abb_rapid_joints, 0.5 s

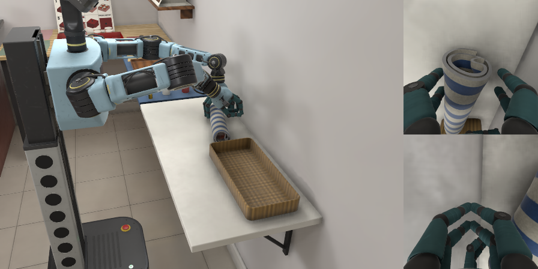R joints 107 12 -121 88 -125 57 95, 635 -26 86, 73 -1 -68, -68 0 -73, 0, tips 19 -4 131, 19 6 131, -19 4 131, -19 -6 131. L joints 84 20 -90 60 -82 76 38, 589 76 32, -1 -26 -97, 100 -1 -1, 90, tips 19 53 131, 19 -53 131, -19 -54 131, -19 52 131. Torso joints 630. Base. Camera 130 -1238 730, 24 83 -50, 96 -27 1
T_ROB_R: MoveAbsJ [106.9,11.7,-121.5,87.9,-124.6,56.9,95.5], vmax, fine, tool0;
T_ROB_R: g_MoveTo 0.0;
T_ROB_R: Set_thumb [18.9,-4.2,130.8];
T_ROB_R: Set_index [18.6,5.5,131.0];
T_ROB_R: Set_middle [-18.6,4.1,130.8];
T_ROB_R: Set_ring [-18.6,-5.7,130.9];
T_ROB_L: MoveAbsJ [84.4,20.4,-90.1,60.2,-81.8,76.4,37.8], vmax, fine, tool0;
T_ROB_L: g_MoveTo 90.1;
T_ROB_L: Set_thumb [18.7,53.3,131.5];
T_ROB_L: Set_index [18.6,-53.0,131.1];
T_ROB_L: Set_middle [-18.6,-53.6,131.0];
T_ROB_L: Set_ring [-18.6,52.5,131.2];
Set_torso [630.2];
Set_base [0.0,0.0,0.0];

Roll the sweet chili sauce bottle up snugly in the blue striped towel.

T_ROB_R: MoveAbsJ [106.3,12.4,-112.0,78.3,-92.3,65.8,68.2], vmax, fine, tool0;
T_ROB_R: g_MoveTo 24.9;
T_ROB_R: Set_thumb [18.9,-20.9,130.5];
T_ROB_R: Set_index [18.6,20.0,130.8];
T_ROB_R: Set_middle [-18.6,20.4,130.7];
T_ROB_R: Set_ring [-18.6,-19.8,130.9];
T_ROB_L: MoveAbsJ [84.4,20.5,-90.0,60.4,-81.9,76.2,37.8], vmax, fine, tool0;
T_ROB_L: g_MoveTo 89.7;
T_ROB_L: Set_thumb [18.7,53.5,131.4];
T_ROB_L: Set_index [18.6,-52.9,131.2];
T_ROB_L: Set_middle [-18.6,-51.5,131.9];
T_ROB_L: Set_ring [-18.6,53.2,131.1];
Set_base [-0.2,-0.2,0.0];
